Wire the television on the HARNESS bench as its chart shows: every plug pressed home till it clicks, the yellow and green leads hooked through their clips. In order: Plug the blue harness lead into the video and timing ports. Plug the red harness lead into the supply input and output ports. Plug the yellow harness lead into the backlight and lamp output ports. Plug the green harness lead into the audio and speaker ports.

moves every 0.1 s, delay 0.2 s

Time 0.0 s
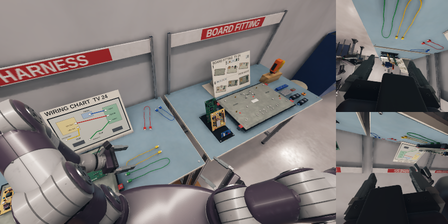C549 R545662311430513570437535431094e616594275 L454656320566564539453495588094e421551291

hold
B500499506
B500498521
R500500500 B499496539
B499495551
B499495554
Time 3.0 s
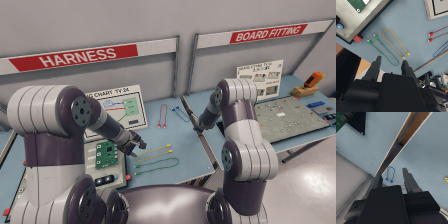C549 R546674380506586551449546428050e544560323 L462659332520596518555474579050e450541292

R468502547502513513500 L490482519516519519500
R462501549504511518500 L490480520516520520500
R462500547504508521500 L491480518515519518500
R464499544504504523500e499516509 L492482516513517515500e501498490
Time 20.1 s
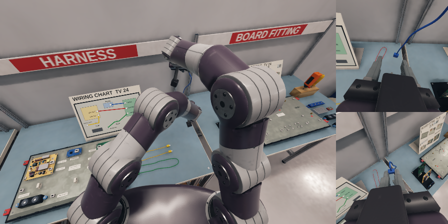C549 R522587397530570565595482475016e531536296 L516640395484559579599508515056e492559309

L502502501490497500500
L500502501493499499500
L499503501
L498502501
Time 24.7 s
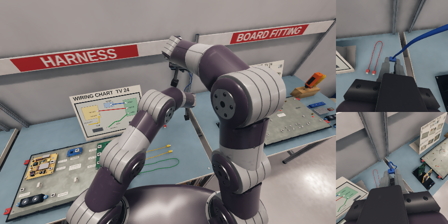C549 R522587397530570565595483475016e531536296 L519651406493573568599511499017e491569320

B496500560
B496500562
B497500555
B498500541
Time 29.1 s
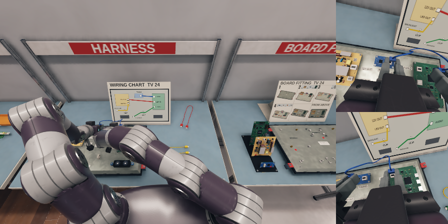C549 R429669372500569572600499500016e479587301 L397671374502573569600499499017e416566309

R498512498 L499508498
R500508498 L501506499
R501504499 L501505499
R501504499 L501504499
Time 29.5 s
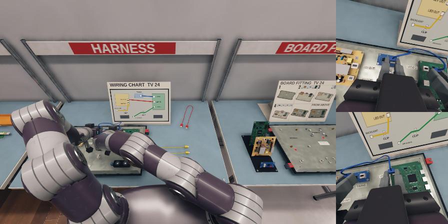C549 R426676371500570572600499500016e477597301 L395676373501573568600499500017e413570310

R501503499 L501502499
R501502499 L501501499
hold
hold
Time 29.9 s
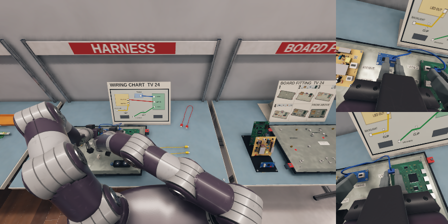C549 R426678371500570572600499500016e476599301 L395678373501573568600499500017e413572311

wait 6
L502499499
R503498499 L503499499
hold
L502498499
hold
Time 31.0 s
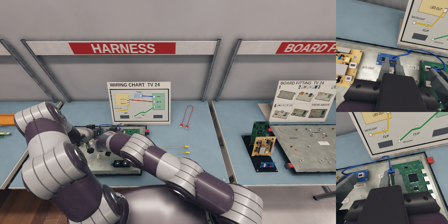C549 R426678371500570572600499500016e476599301 L395678373501573568600499500017e413573311

hold
R502501500 L503503500
R503503501 L505506501
R505507502501499500500 L504505501
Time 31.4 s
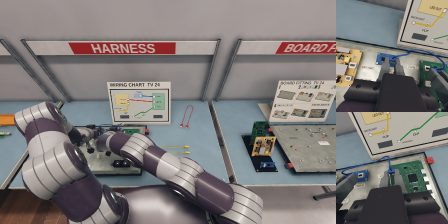C549 R427678371500570572600499500016e476598301 L395678373501573568600499500017e413572311

R505508503 L503502500
R505507502501499500500 L503503500501500500500
R504505501 L504506501
R503504500 L504506501
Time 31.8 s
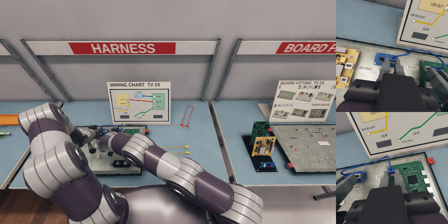C549 R428681373500569572600499501016e477600302 L396681374501573569600499500017e413574312

R502503500 L502503501
R501502500500498500500 L500501500500498500500
R500502500 L500501500
R501502500500501500500 L501502499500501500500
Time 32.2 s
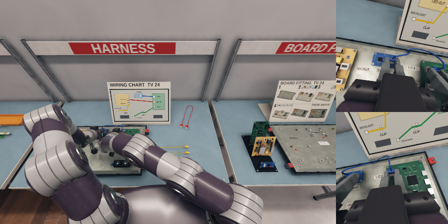C549 R428683373499569573600499502016e477602303 L397683375501572569600499500017e413577313

R501502499500504500500 L501502498500503500500
R503502499500501500500 L502502498500501500500
R504503499500497500500 L503502498499497500500
R504503500500498500500 L504503498499499500500
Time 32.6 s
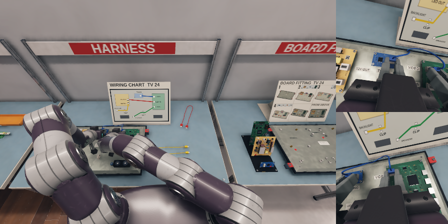C549 R428683373501568573600499500016e476603303 L397683375501572570600499499017e412578313

R504504500499503500500 L503503499499503499500
R503504500499503500500 L503504498
R503505499499500499500 L502505498498500500500
hold
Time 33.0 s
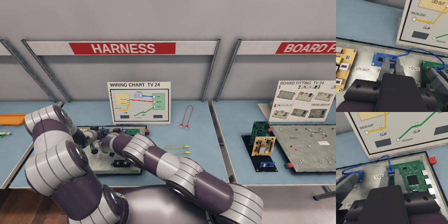C549 R428684374500568573600500500016e477603303 L397683375502571570600499499017e413578314

hold
R502503499 L502502498498500499500
R501501499 L501501499
R502501499499502500500 L502500499499502500500
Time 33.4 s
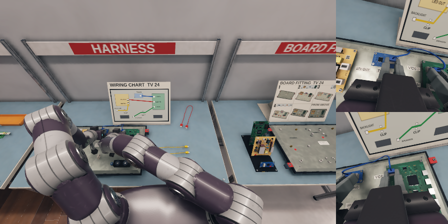C549 R428684374499568574600500502016e476603303 L397683375500571570600500500017e412578314

R502501500 L502500499499503500500
R502501499500499500500 L502501499499499500500
R502502498500495500500 L502501498500495500500
R501502498499499500500 L501501498500499500500
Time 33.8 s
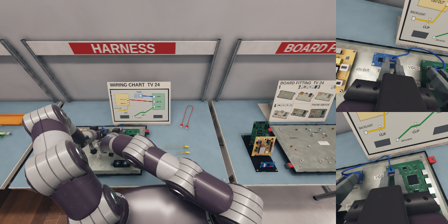C549 R428683374501568573600499500016e477603303 L397683375502572569600499498017e412578313

R500503498499504500500 L500502498499504499500
R500503499499502500500 L500503498499502499500
R501504500499497500500 L501503499499497500500
R502504499 L502504499
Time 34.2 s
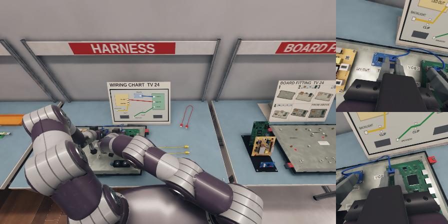C549 R428684373501568574600499499016e476604302 L396683375503572570600499498017e412578313

R503505499499500500500 L502504498499500500500
L502505498
hold
hold
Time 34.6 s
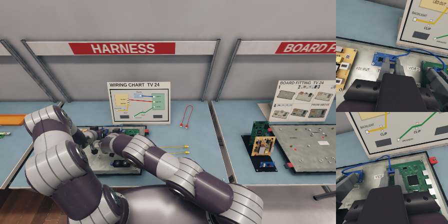C549 R428684374499568574600500502016e476603303 L396684375500571570600499500017e412578314

R502502499
R501500499
R501500499499502500500
R500500500499503500500
R500500499500499500500
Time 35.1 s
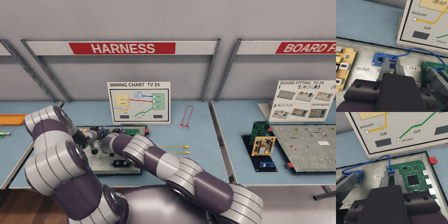C549 R428684374499568573600499502016e476603303 L396684375500571570600499500017e412578314

R501500498500495500500
R502501498500499500500
R503502498499504500500
R503502499499502500500
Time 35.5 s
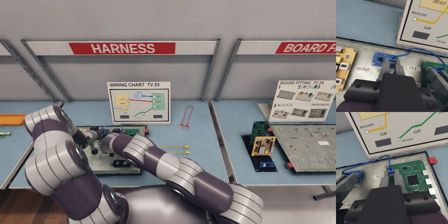C549 R428684374498568573600499503016e476603303 L396684375500571570600499500017e412578314

R503503499499497500500
hold
R503504498499501499500
hold
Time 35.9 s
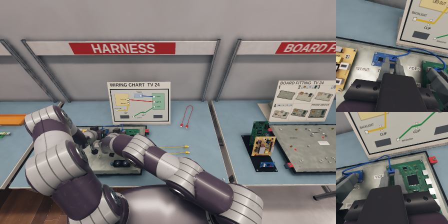C549 R428684374498568574600500503016e476603303 L396684375500571570600499500017e412578314

hold
hold
R502500498499500500500
R501496499500500500500
